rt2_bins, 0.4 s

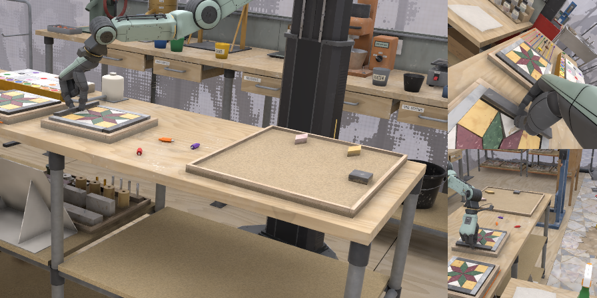R 774 -293 49, -3 17 -99, 27 -95 -17, 7, tips 19 38 149, 21 73 150, 8 54 76, -13 52 67. Base. Camera 1836 1290 535, -71 -63 -31, -68 73 8

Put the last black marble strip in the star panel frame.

0 128 128 128 128 128 128 235 125 110 133 126 144 133 128 128 128 128 128 128 128 128 128
